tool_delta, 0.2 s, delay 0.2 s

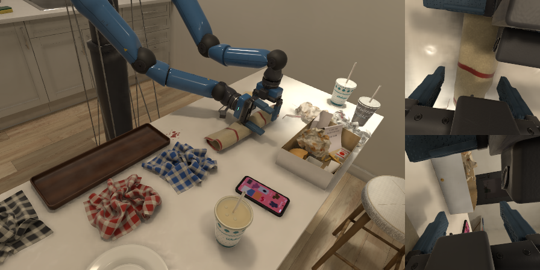R 280 543 780, 73 11 -68, 8 -99 -8, 93. L 307 583 905, 2 100 -2, -69 3 73, 94. Base. Camera 1560, 6 63 78, 100 -9 0

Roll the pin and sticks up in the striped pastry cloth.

R499498501499500500501 L500499523497500501500 B500500500
